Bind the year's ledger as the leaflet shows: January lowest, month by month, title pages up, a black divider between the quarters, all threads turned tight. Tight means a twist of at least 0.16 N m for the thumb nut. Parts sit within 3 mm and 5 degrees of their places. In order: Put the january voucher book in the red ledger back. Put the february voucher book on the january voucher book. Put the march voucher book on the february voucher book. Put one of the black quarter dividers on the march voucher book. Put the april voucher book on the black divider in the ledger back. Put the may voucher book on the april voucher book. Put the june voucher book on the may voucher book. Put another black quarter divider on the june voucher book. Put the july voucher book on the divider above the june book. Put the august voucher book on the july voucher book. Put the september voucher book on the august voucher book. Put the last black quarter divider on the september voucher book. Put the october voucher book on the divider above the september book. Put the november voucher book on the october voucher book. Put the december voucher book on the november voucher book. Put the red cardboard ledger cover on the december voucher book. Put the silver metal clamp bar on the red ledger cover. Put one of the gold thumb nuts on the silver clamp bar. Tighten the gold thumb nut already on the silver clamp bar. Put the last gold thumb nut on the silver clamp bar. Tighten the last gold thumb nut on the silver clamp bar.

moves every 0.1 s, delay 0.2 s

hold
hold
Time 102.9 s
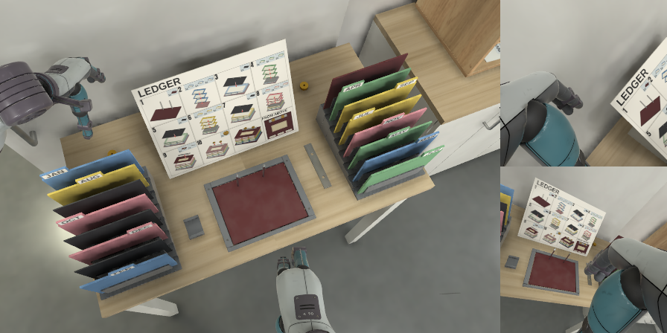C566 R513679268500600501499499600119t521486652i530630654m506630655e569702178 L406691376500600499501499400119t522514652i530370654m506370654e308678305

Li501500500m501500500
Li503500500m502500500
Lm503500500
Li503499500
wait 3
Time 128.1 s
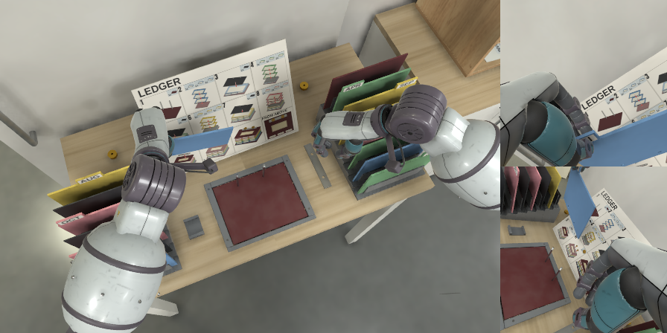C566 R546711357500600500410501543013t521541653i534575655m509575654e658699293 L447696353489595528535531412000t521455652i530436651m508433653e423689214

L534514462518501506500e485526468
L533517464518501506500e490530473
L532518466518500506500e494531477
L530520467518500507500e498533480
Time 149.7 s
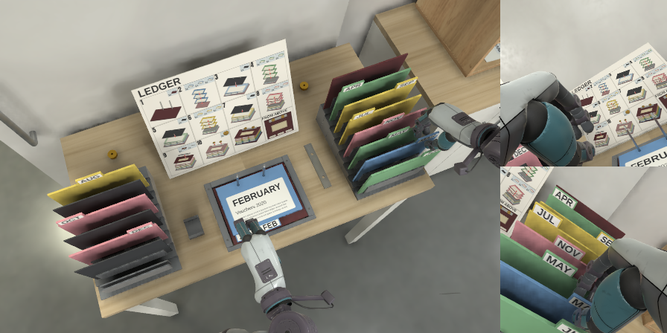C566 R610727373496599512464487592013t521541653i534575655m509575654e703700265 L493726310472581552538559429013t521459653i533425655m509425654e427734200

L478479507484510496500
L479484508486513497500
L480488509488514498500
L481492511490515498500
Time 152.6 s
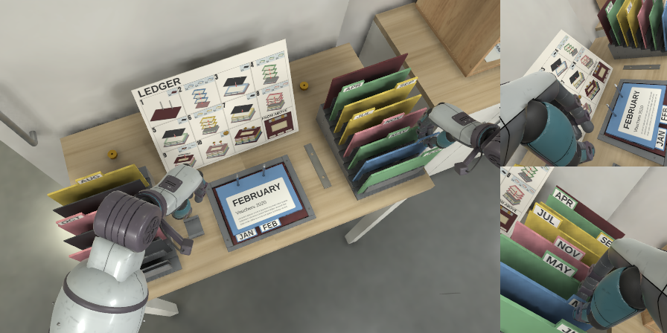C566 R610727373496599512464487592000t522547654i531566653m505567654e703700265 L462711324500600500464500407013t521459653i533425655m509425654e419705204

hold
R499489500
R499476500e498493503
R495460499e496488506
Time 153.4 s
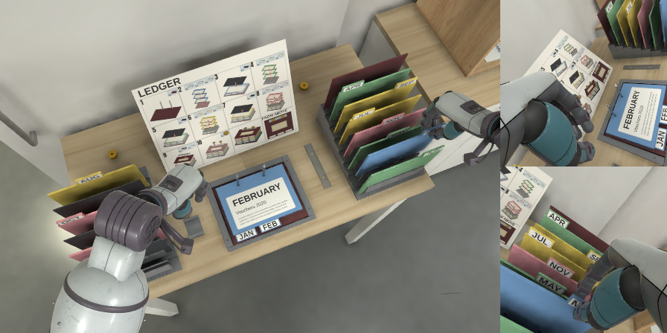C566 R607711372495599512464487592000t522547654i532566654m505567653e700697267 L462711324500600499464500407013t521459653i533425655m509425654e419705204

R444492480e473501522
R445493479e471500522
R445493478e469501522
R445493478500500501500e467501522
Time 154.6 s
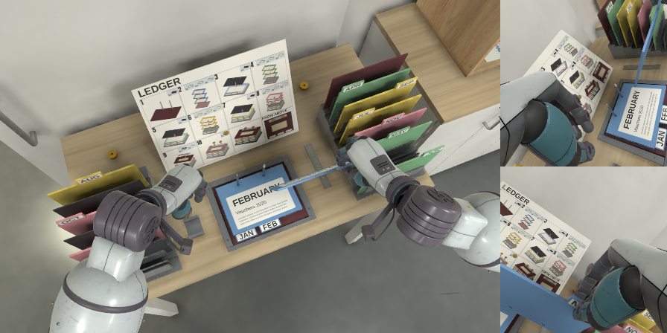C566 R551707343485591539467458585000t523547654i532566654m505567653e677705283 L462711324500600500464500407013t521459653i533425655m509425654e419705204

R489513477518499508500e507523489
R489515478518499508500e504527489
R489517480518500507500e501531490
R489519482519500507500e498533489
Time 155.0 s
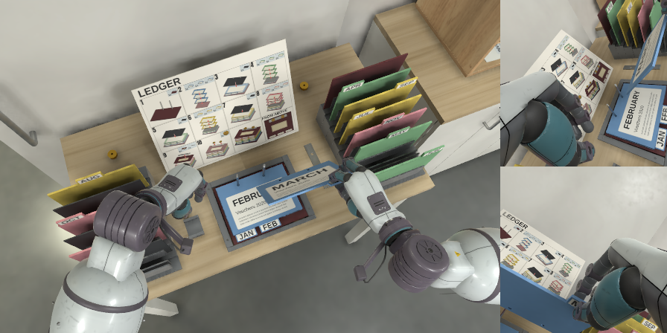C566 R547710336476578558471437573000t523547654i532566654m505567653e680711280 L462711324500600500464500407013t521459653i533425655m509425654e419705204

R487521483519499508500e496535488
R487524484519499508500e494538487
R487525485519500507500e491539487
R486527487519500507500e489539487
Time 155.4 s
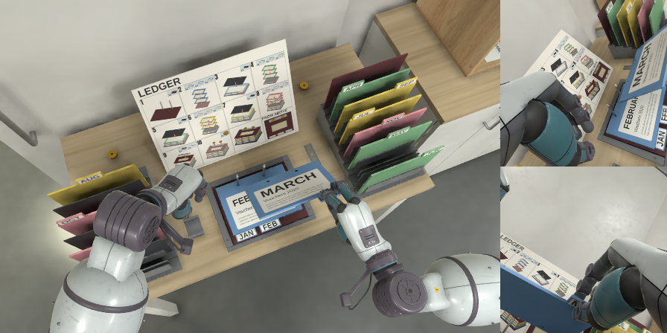C566 R542717329468558575478418553000t523547654i532566654m505567653e680724275 L462711324500600500464500407013t521459653i533425655m509425654e419705204

R485529488519500508500e487538486
R486532489519500508500e485537486
R486531489519500507500e483534488
R485532490519500507500e480532490
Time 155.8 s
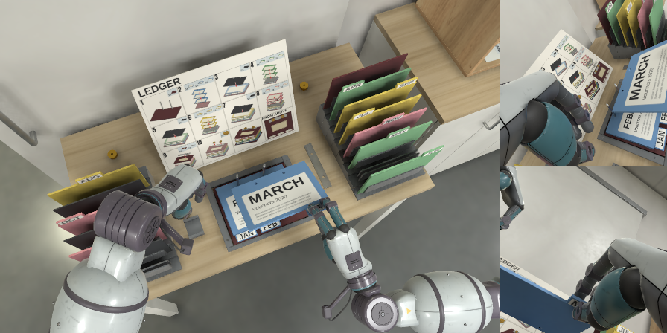C566 R536728323463529588489404527000t522547654i532566653m505567653e674743269 L462711324500600500464500407013t521459653i533425655m509425654e419705204

R485530491518500507500e478528492
R488525493515500506500e481521494
R492518494510500504500
R496508497506500502500
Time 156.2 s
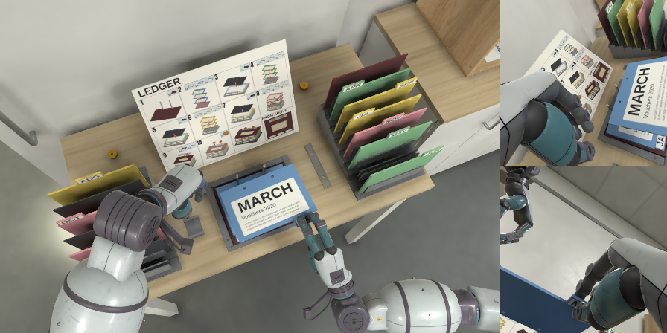C566 R530739319461504592498400503000t522547654i532566653m505567653e666754265 L462711324500600500464500407013t521459653i533425655m509425654e419705204

hold
hold
R498500507499500501500
R496500514498500501500
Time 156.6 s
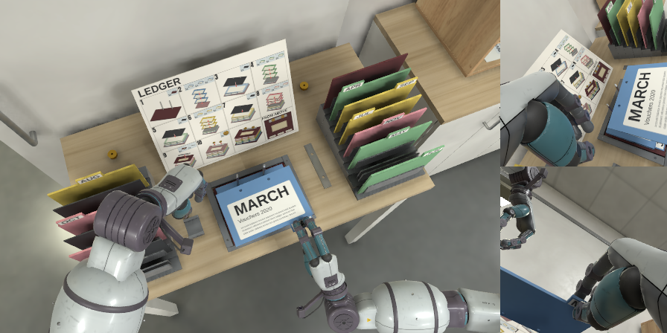C566 R529741318461498592499400498000t522547654i532566653m505567653e665756265 L462711324500600500464500407013t521459653i533425655m509425654e419705204

R495500522496501501500
R494500526495501502500e490498507
R494499523496501502500
R496499517497501501500
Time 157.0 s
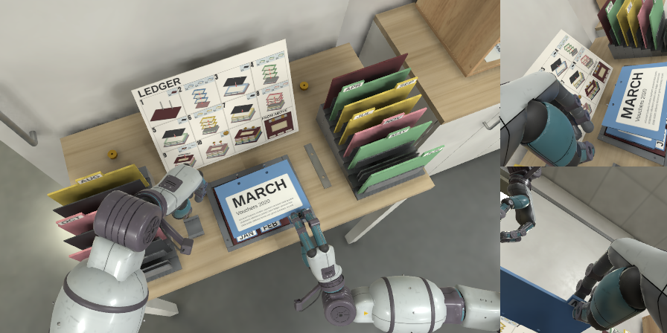C566 R527741325462501593500400502000t522547654i532566653m505567653e663756266 L462711324500600500464500407013t521459653i533425655m509425654e419705204

R498504508
R500506502
R500509499
R500509500
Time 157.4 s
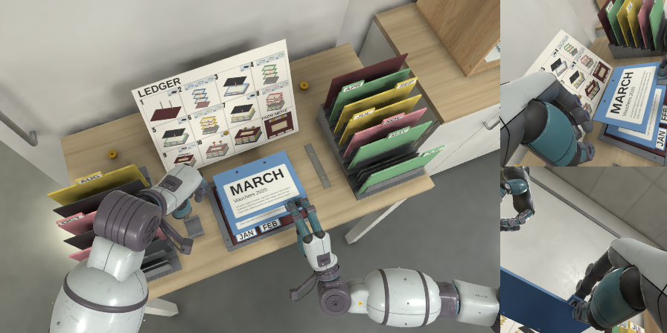C566 R526742331463504593502400505000t522547654i532566653m505567653e660756267 L462711324500600500464500407013t521459653i533425655m509425654e419705204

R500511500
R500510500
R500509500
R500507500
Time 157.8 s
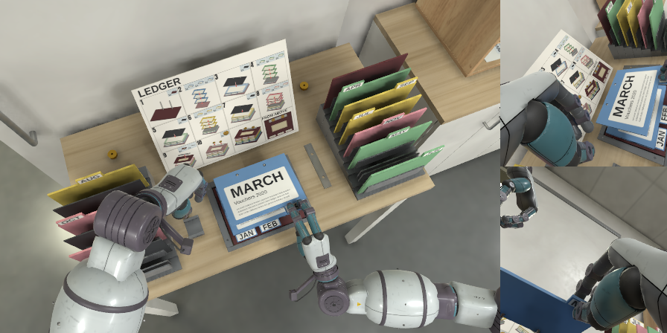C566 R526747331463505593502400506000t522547654i532566653m505567653e659758266 L462711324500600500464500407013t521459653i533425655m509425654e419705204

R500505500e499499501
hold
hold
hold
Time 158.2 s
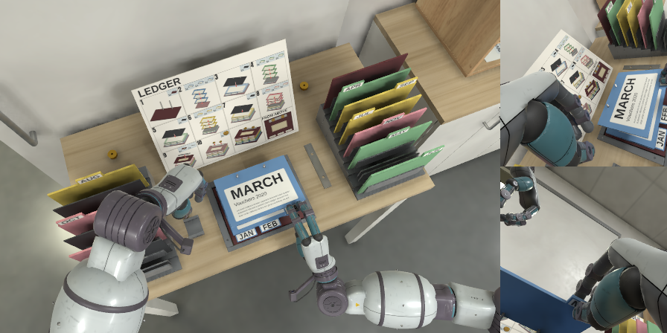C566 R526749331463504593502400505000t522547654i532566653m505567653e659758266 L462711324500600500464500407013t521459653i533425655m509425654e419705204

R500505499 L494501495502497500500
R500512499 L486501490504493500500
R500517498 L476503484507488500500
R500517499 L470504480509485500500
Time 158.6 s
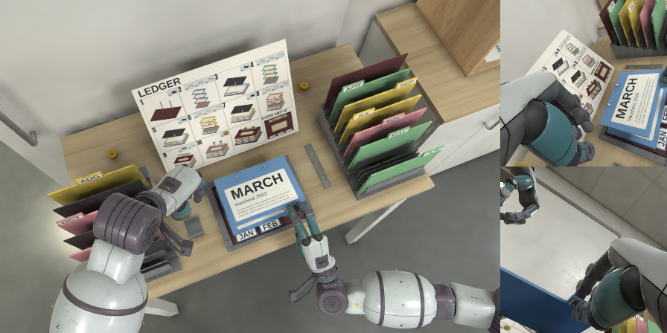C566 R526751331463505593502400506000t522547654i532566653m505567653e658759265 L459711322500600502468502405013t521459653i533425655m509425654e417706200

R500518499 L467504477509484499500e480506454
R500516500499500500500 L467504477509483499500
R500511501494500498500e501500500 L467504477509483500500
R499507502489501496500e505496501 L467505477509483500500
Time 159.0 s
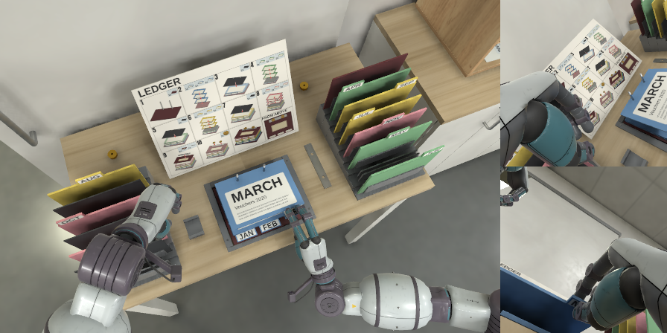C566 R526758331463505593502400506000t522547654i532566653m505567653e657761264 L446713314499599515491514401013t521459653i533425655m509425654e409709182

R499503501487501495500 L466504477510483500500
R500503499486500495500 L465505476510483500500
R501502499488500496500 L463506476509483500500
R501501499491500497500 L464505476508484500500
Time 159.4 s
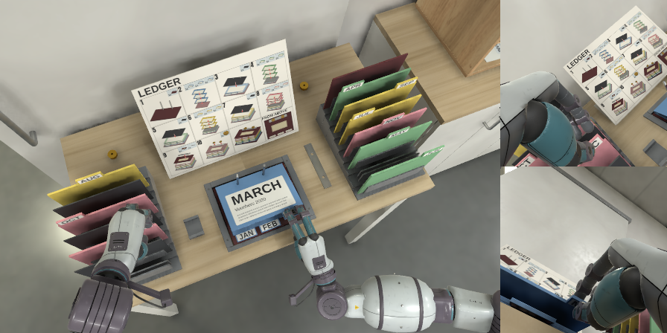C566 R526762331464523591495403523000t522547654i532566653m505567653e660760264 L432715305493596527515528405013t521459653i533425655m509425654e405711163

R500501499 L470505481507487501500
L479503486505491501500e497495476
L489502493502495500500
hold
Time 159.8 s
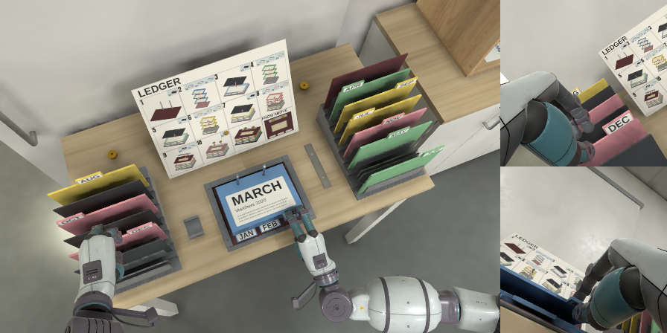C566 R526762331465531588493405530000t522547654i532565653m505567653e661759264 L419717297487593535532537413013t521459653i533425655m509425654e403710149

hold
hold
Rt499505498i499497499m501499500 L500510500
Rt500502500i499499500m500499500 L500521500
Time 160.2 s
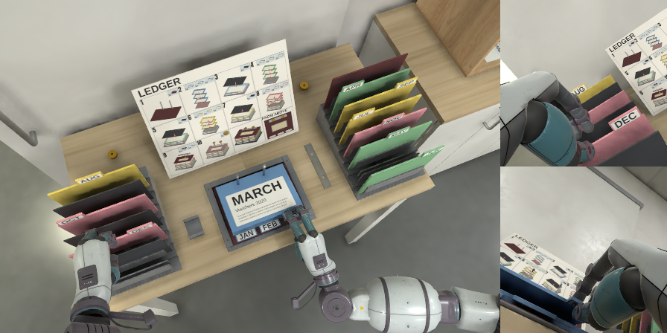C566 R526762331465531588493405530000t522547654i532565653m505567653e661759264 L418717296487593535533538414013t521459653i533425655m509425654e403710148

R501500498t500501500i500501500m499500500 L499531500499499500500
R502500496t500501500m499501500 L499532501
R504500489t500501499 L500528501
R507500482t500500499i500501499m500501499e509499497 L501522500
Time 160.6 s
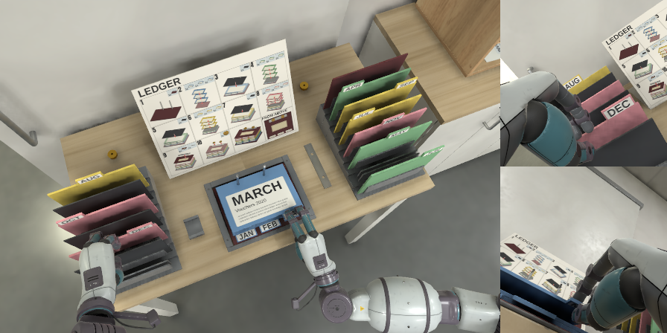C566 R526763331465531588493405530003t522544655i532567654m505568653e661759263 L418727296487593534534537414013t521459653i533425655m509425654e403713146

R509499479t501498499i500503500m500503500 L500516499
R508499481500500499500t500495499i500506501m501506501 L500514499
R504500488t500496499i501506501m502506501 L500508500
R501501496500500500500t499498500i501504501m502504501 L500504500
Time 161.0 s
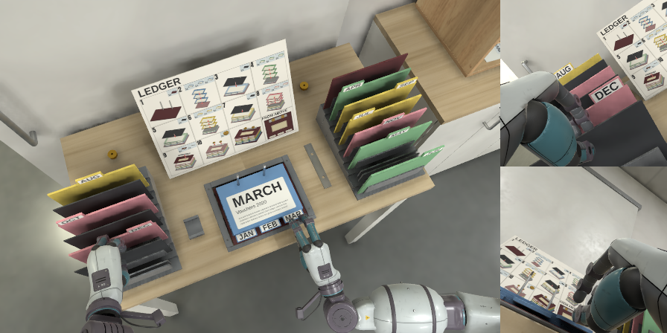C566 R529762323465531588492405531008t522542654i532570653m505571653e665759262 L418735296486593534534537414013t521459653i533425655m509425654e404716145

Rt499501500i501502501m503501501
R500500501
Ri500501500 Lt501491500i497509498m497509498
Lt501489499i496515495
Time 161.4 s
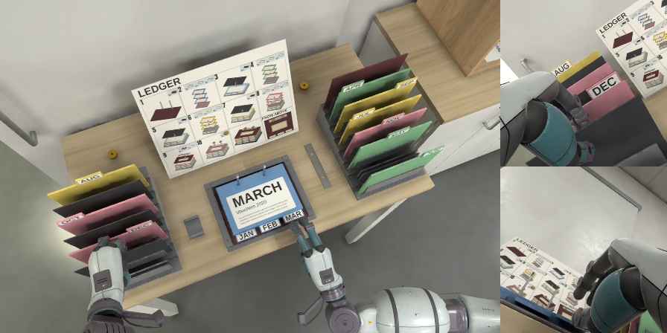C566 R529763322465531588492405531013t521541654i533574655m508575655e665760261 L418736296486593534534537414013t521459653i533425655m509425654e404716145

hold
Lt501492498i499511495m499504499
Lt502486496i499514493m500505498
Lt503481494i499517492m500506498
Lt503476491i499517491m501507497
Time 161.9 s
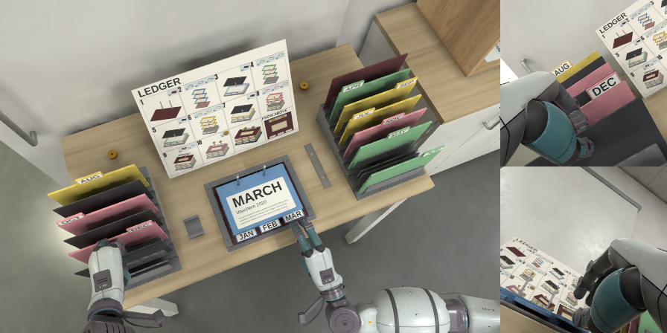C566 R529763322465531588492405531013t521541653i533575654m509575655e665760261 L418736296486593534534537414000t522454653i530434652m506433653e404716145

Lt505471489m501508497
Lt506469487m501508496
hold
hold
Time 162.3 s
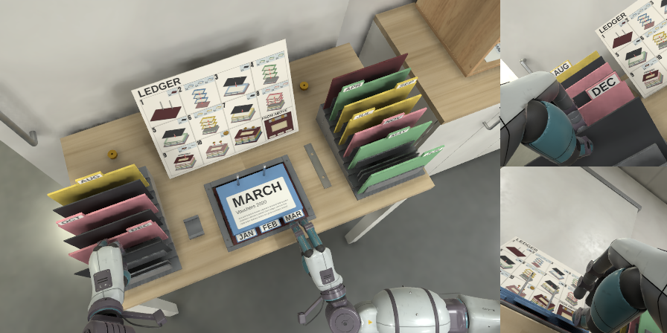C566 R529762322465531588492405531013t521541653i533575654m509575655e665760261 L418736296486593534534536413000t521452653i526433652m506433653e404716145

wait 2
R502492501496501499500 L500489501e498494501
R505482503492502497500 L500476501e497489503
R509469506487502495500 L504459502
R512463507484503494500e508476515 L512454504
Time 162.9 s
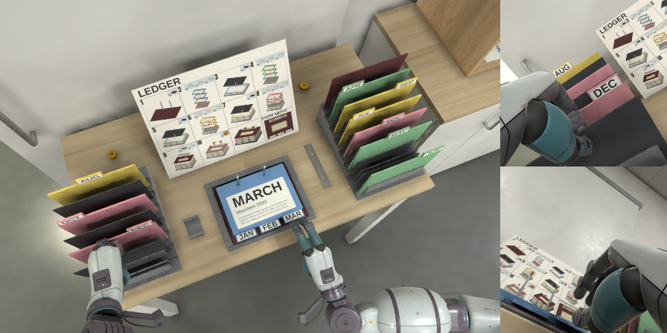C566 R530759322467536587491407536013t521541653i533575654m509574655e666758262 L418732297486593534534536413000t521452653i526433652m506433653e403714146

R512458507482503494500e505472520 L529462510
R512458507481503493500e501471522 L544477517
R511459508481503493500e498470523 L553489521
R511459509481502493500e495468523 L554491522
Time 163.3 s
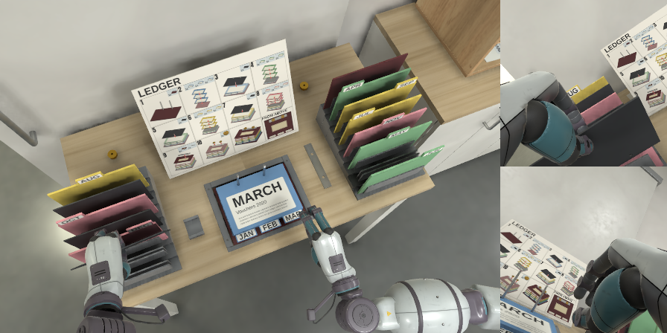C566 R535744325474559577485419557013t521541653i533575654m509574655e669747269 L428717300487593534534537413000t521451653i526434652m506434653e404713157

R511460510481501492500e496465523 L554491521
R511462512482499492500e498463522 L555491520
R510466514483496491500 L554491520501500501500
R509470517483493491500 L555493519502500501500
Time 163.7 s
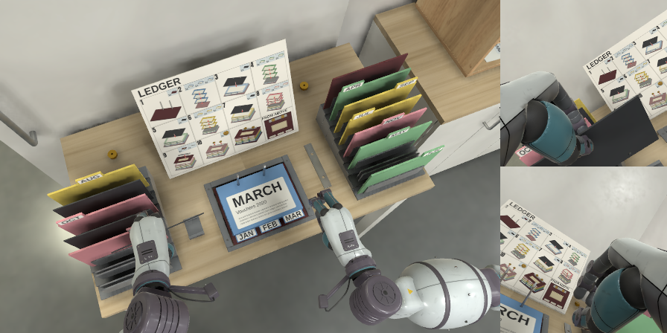C566 R540730328482577561480436574013t521541653i533575654m509574655e667737276 L448713308487593534534537413000t521452653i526434652m506434653e408716172

R508475519484490491500 L554494516506500502500e521508540
R506480519486487492500 L552499510510500504500e519512529
R505485519489485493500 L543504502514500505500e514518513
R503490520490484494500 L534509496517500506500e509524500
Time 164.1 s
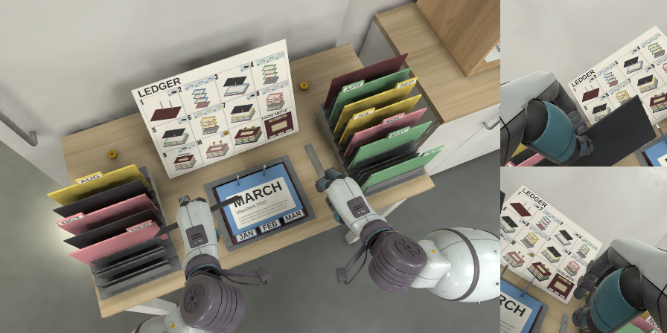C566 R544719335488592538461460583013t521541653i533575654m509574655e669720283 L473711316483590541533544417000t521452653i526434651m506435652e418721194

R502493521491484494500 L527512493518500507500e507527493
R501495521491483495500 L525514493519501507500e508529490
R501495522492483495500 L524516495519501507500e510530490
R502496522492483495500 L524518496519500507500e512531491
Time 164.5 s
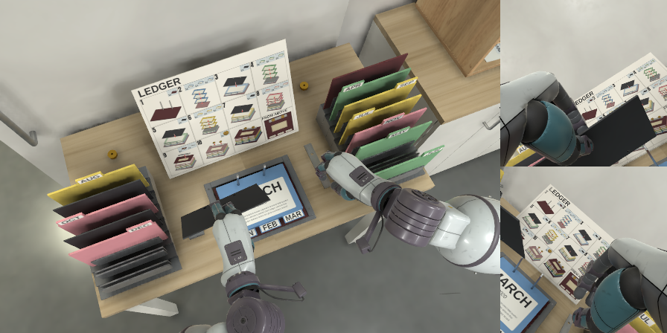C566 R544715342490597523439475575013t521541653i533575654m509574655e670712285 L485714315476575561528566430000t521452653i526434651m506435652e422731193

R501496521492483494500 L524520498519500507500e514532492
R501496521492483494500 L523524499519500507500e516533491
R500496521492483494500 L522527501519500507500
R501496520492484495500 L521529503519500507500
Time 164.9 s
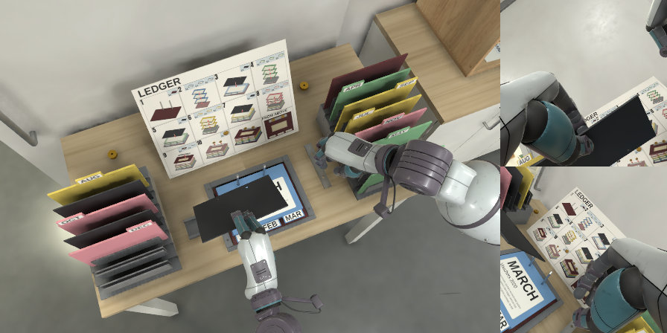C566 R545713350494599510421489560013t521541653i533575654m509574655e666707289 L495721315469554579520584450000t521452653i526434651m506435652e428744190

R501497516493487495500 L521532504518500507500e521531494
R501497511496491497500 L520534505518500508500e521527496
R500498505498496498500 L520535506519500508500e522525500
L520534506518500507500e522522503
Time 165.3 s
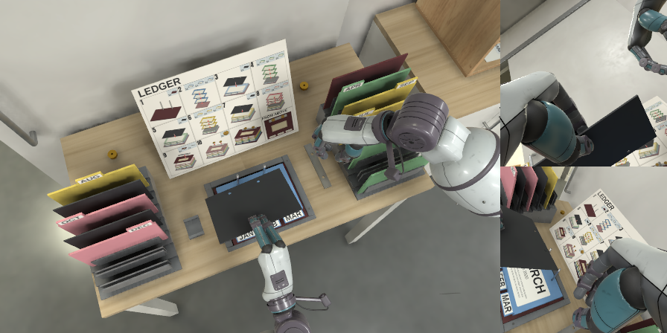C566 R546711356499600500410499544013t521541653i533575654m509574655e657704293 L504732317465528589511596474000t521452653i526434651m506435652e436757188

R500500500500500500500 L516528505514500505500e519516505
L511518504510500504500
L505510502
L502504500502501501500
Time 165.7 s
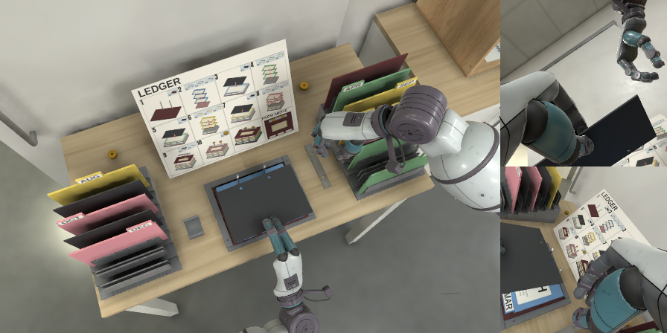C566 R546711357500600500410500543013t521541653i533575654m509574655e657703293 L510742319463506593503600494000t521452653i526434651m506435652e444764190

hold
L499500500500500500500
hold
hold
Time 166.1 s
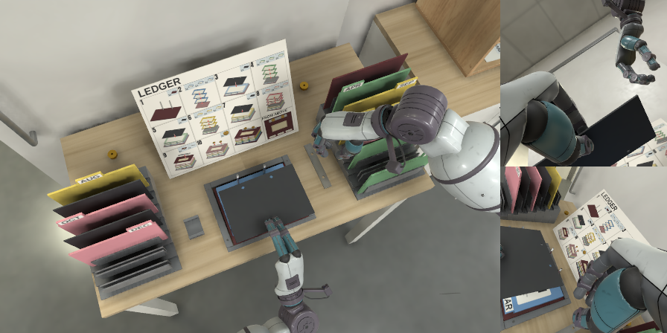C566 R546711357500600500410500543013t521541653i533575654m509574655e657703293 L511743319464504593502600496000t521452653i526434651m506435652e445764190

L499501506499500501500
L496501513498499502500
L494502520497499503500
L493503523497499503500e501493512
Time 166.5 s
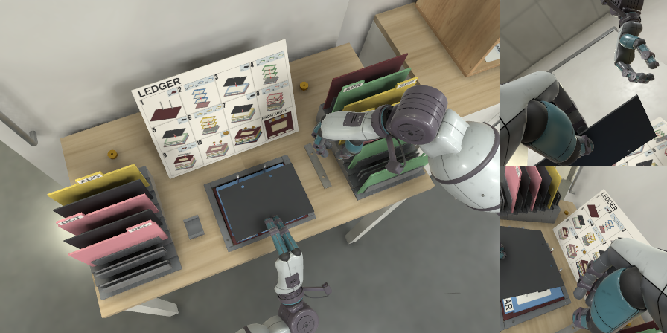C566 R546711357500600500410500543013t521541653i533575654m509574655e657703293 L510743321464505593501600495000t521452653i526434651m506435652e445764190

L494502521497499503500
L496501516
L499504508
L500506502
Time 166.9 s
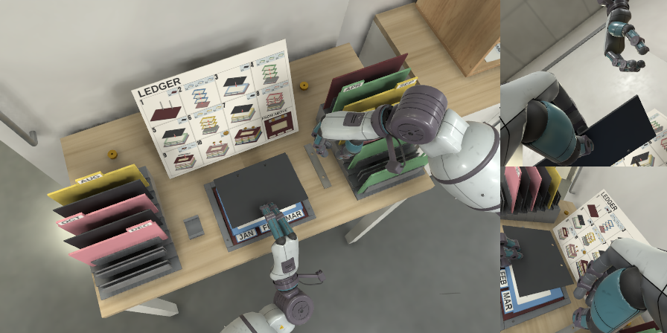C566 R546711357500600500410500543013t521541653i533575654m509574655e657703293 L507744330461507592497600491000t521452653i526434651m506435652e446762196

L500509499
L500510500
L500511500
L500510500
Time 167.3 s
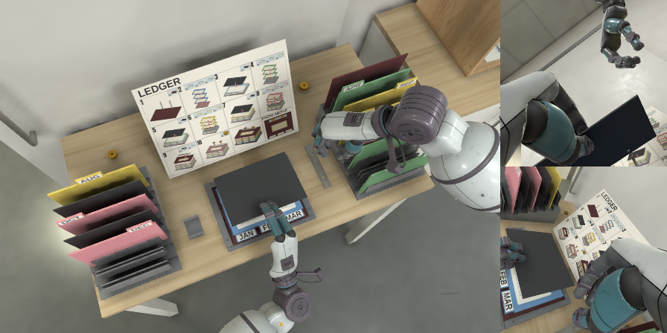C566 R546711357500600500410500543013t521541653i533575654m509574655e657703293 L507748331462507592497600491000t521452653i526434651m506435652e447763195

L500509500
L500508500
Le499499501
hold
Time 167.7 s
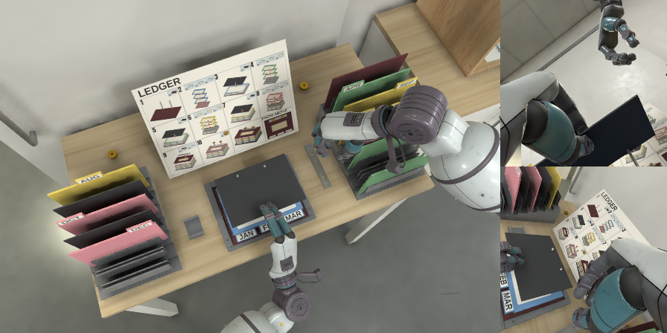C566 R546711357500600500410500543013t521541653i533575654m509574655e657703293 L507752331462507592497600491000t521452653i526434651m506435652e448764195

hold
L500501500
hold
hold
R503499507501503501500 L500506500499500501500
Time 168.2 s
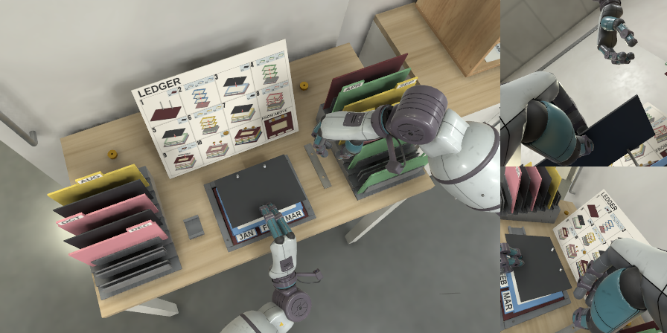C566 R546711357500600500410500543013t521541653i533575654m509574655e657703293 L507752331462507592497600491000t521452653i526434651m506435652e447764195

R506498515502507502500 L500513500
R511496524503512503500 L500517500499500500500
R514495531505516504500 L500516501498500499500
R515493535506517504500 L500511502495500498500
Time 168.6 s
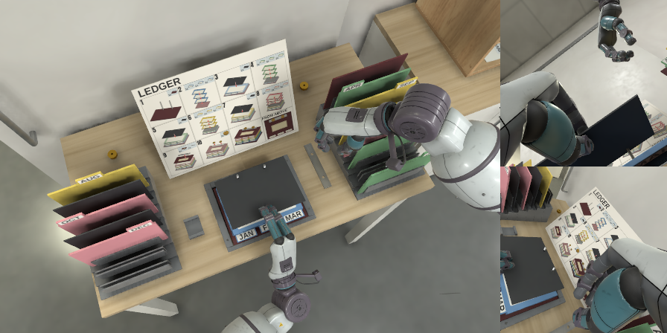C566 R548710362498600502414497551013t521541653i533575654m509574655e658703292 L507756331462508592496599489000t521452653i526434651m506435652e448765194

R516493535506517504500 L499507502492500497500
R515493535506518504500 L498504502488500496500e494496498
R516494536506518505500 L498504502485500495500e493495499
R516493537506518505500 L499502502487500495500
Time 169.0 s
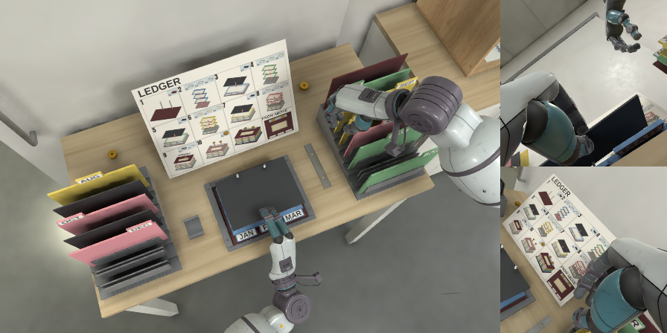C566 R553708375494599509427489568013t521541653i533575654m509574655e659703292 L507760331462517591500598482000t522452653i526435651m506435652e448766193

R517493539506518504500 L501502501490500496500
R516492540506518504500e496495502
R516493539506517504500
R514494532506514503500 L500500499
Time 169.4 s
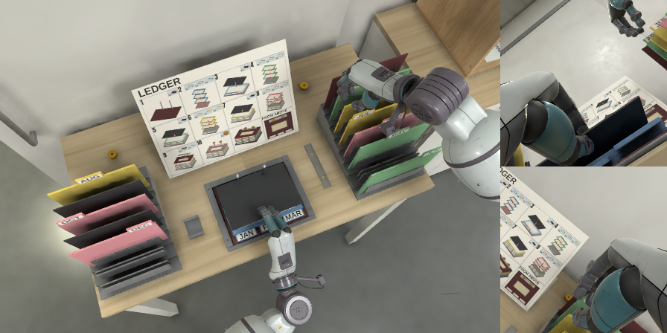C566 R560705391491598518448480583013t521541653i533575654m509574655e659703292 L507762332463534587506594465000t522452653i526435651m506435652e446765193

R509496523504510502500
R505497512503505501500
R501498504
hold
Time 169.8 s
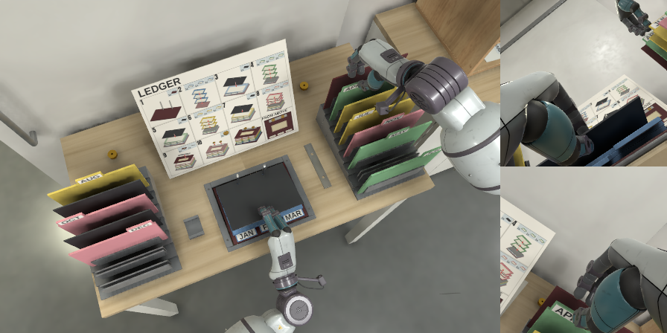C566 R565703404490596525464473590013t521541653i533575654m509574655e656701293 L507762331463534587506594465000t522452653i526435651m506435652e446764193

hold
R501508500 Lt500496499i501505499m500499500
R502517499501501501500 Lt500499500i501502500m500499500
R501520499 L501500498t500500499i500500499
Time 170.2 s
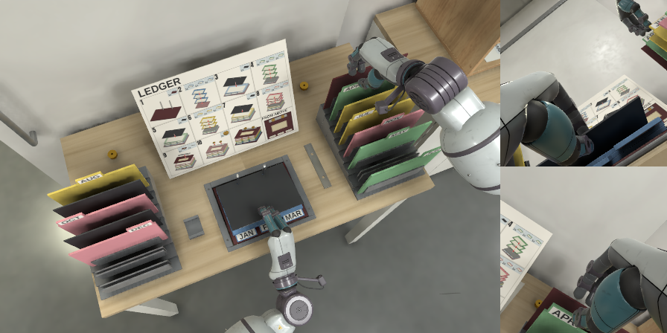C566 R565703404490596526465472589013t521541653i533575654m509574655e656701293 L507762331464534587506594465000t522452653i526435651m506435652e446764193

R500517500 L502500496t500499499i499499499
R500514500 L504500489t500499499
R500513499 L506500482i500499500m500499500
R500508499 L508500479t500502500i500495501m500496500e496503490
